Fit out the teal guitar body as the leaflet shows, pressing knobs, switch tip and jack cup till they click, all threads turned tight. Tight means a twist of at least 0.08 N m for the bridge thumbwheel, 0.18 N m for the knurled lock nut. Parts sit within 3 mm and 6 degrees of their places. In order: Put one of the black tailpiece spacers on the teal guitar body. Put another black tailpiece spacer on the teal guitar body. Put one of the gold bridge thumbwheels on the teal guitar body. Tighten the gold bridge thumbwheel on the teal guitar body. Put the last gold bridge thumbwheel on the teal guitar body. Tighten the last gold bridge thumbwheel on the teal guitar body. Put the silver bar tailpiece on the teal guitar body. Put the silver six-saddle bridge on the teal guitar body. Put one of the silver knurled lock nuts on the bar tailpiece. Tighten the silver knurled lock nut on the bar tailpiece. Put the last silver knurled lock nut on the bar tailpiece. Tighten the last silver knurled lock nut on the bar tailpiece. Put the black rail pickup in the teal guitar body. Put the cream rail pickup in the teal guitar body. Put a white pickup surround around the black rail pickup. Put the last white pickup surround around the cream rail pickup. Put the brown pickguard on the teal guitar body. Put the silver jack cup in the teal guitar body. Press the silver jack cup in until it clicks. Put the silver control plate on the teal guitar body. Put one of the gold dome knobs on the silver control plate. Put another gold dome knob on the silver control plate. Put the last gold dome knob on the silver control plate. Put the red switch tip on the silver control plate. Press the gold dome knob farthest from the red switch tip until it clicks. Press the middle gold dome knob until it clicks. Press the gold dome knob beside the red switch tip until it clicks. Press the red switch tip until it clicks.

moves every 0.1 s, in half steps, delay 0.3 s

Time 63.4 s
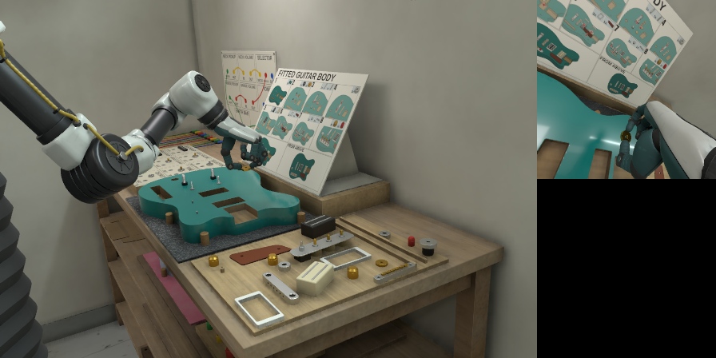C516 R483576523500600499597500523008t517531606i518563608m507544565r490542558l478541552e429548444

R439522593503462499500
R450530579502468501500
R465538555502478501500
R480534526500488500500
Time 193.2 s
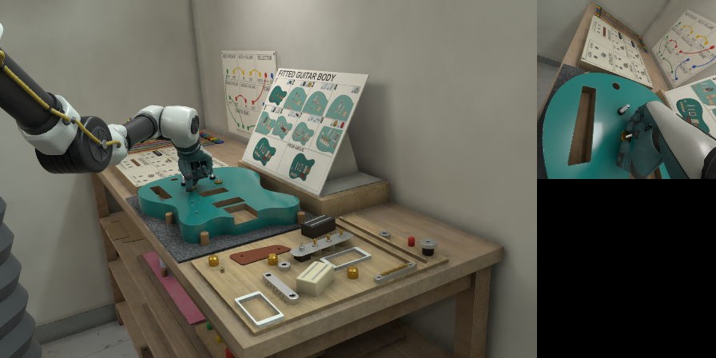C516 R448594545500600500505500600007t517531606i518562608m506544570r490540563l479539557e418539447

R496498498500512500500m500500497r500500497l500500498
R499498497500512500500
R499498497500512500500m500500497r500501497l500501498
R498496499500500500500
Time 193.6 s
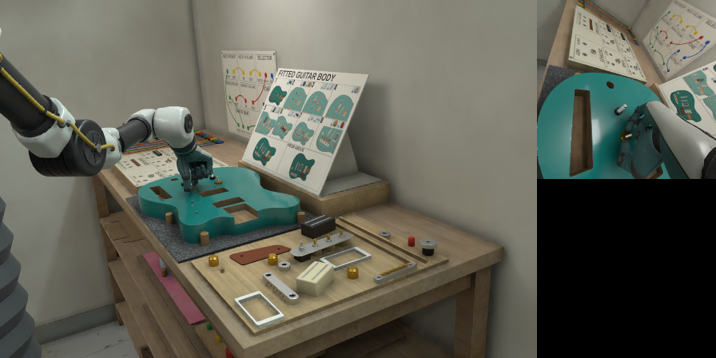C516 R448594545500600500519500598007t516531606i518562609m506544567r491540560l479539554e415539447

hold
Rm500501499r499501499l500501499
hold
hold
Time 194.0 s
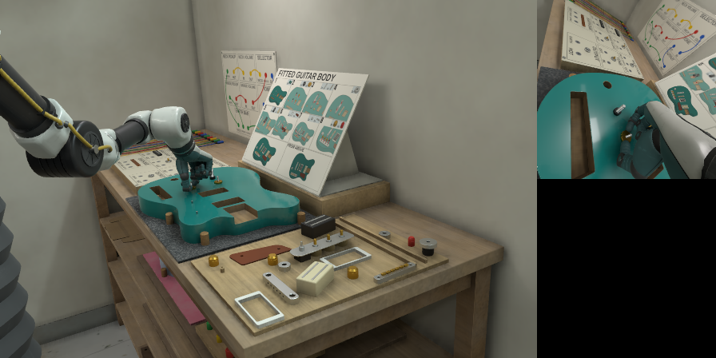C516 R448594545500600500523500597007t516531606i518562609m506544564r491541557l479540552e415540447

Rt502511495i502486493r500501499
Rt501505498i501494497
Rt500499500i500501500r500499500
Rt500497500i500503500r500499501
Rt500495500i500505500
Rt500495500i500505500
Rt500498500i499504499m500499504r500500503l501498502
Ri499502499m500499507r500499503l501497503
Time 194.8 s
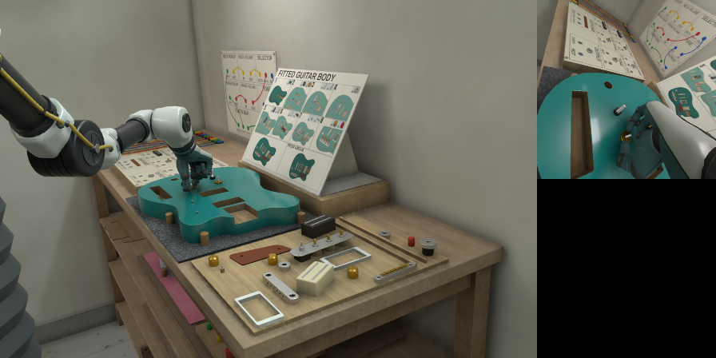C516 R448594545500600500522500598009t516530607i518563609m506545563r490541556l478541551e415539447

Rt501501500i500500499m500498507l500499505
R497484497500498500500m500500506r500500505l500500504
R498468495m500500504r500500505l500500503
R507458479500488500500m500501503l501499502
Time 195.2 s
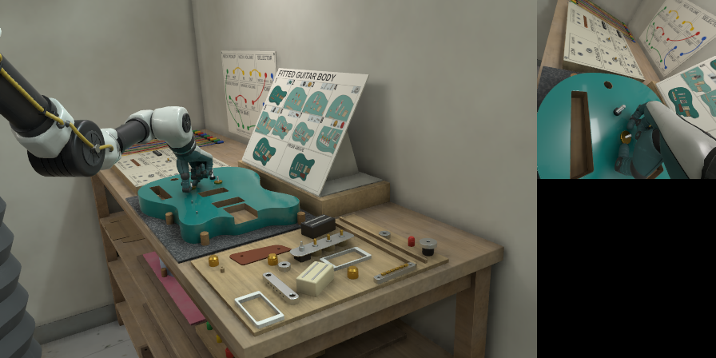C516 R448594545500600500522500598015t516526607i517568608m506543568r490540559l479539554e415539447

R515456456500476500500r500500502l500500502
R519466441500468500500r500500502l500500502
R519480436500464500500
R520494439500466500500
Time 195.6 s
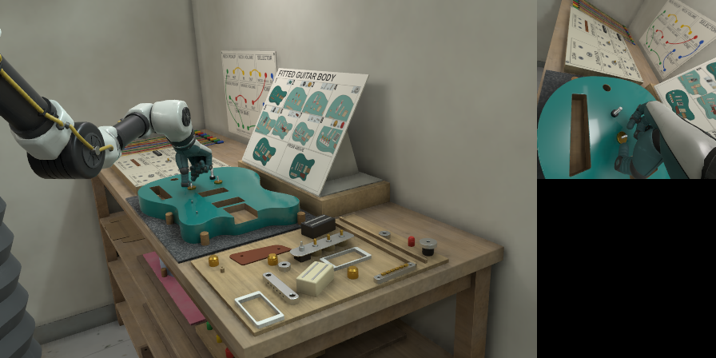C516 R448589543500600500518500598014t517526607i518568608m506543573r490540564l479539558e416541445

R520502445500468500500
R512502464500478500500
hold
hold
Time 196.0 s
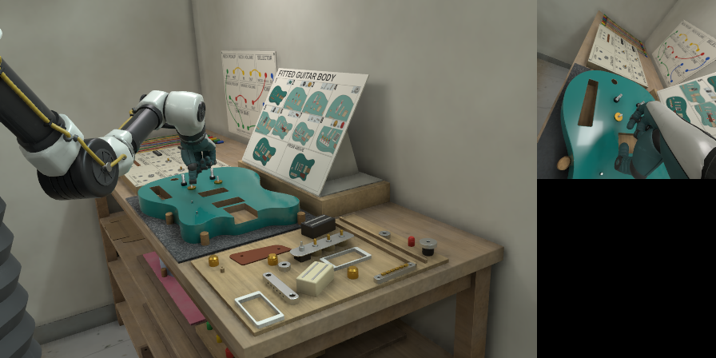C516 R453585531500600501494500600014t517526607i518568608m506544574r490540566l478539559e424547435

hold
hold
hold
Rt500498503i499502504m500500503
